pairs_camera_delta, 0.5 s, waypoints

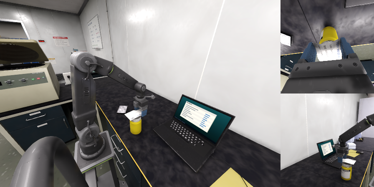R 1 127 666, 0 90 45, 60 36 -71, 71. Camera 567, 0 -90 -44

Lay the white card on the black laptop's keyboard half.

position x=+0 y=-15 z=-8 grip=-1
